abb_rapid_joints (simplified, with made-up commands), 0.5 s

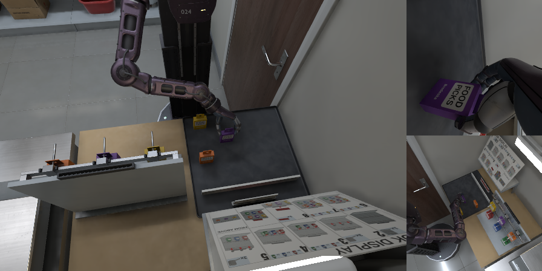R joints 50 26 -89 100 11 -39 -3, 482 66 953, 67 -2 -75, 3 100 0, 48, tips 13 10 105, 18 71 105, 3 71 105, -11 66 102, -23 67 92. Torso joints 829. Base. Camera 887 -150 1768, -44 13 -89, 21 98 4
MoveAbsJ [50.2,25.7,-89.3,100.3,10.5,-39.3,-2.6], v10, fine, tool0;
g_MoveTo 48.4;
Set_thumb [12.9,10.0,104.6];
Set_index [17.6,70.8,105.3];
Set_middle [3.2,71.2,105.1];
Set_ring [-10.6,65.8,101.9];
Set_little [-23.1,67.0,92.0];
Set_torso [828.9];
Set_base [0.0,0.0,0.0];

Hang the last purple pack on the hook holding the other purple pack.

MoveAbsJ [55.7,27.4,-88.4,108.1,16.7,-45.7,-3.3], v100, fine, tool0;
g_MoveTo 33.4;
Set_thumb [13.9,30.8,101.6];
Set_index [17.6,57.2,104.2];
Set_middle [3.3,62.7,104.1];
Set_ring [-10.6,64.1,101.8];
Set_little [-23.1,65.9,92.1];
Set_base [0.2,0.1,0.0];
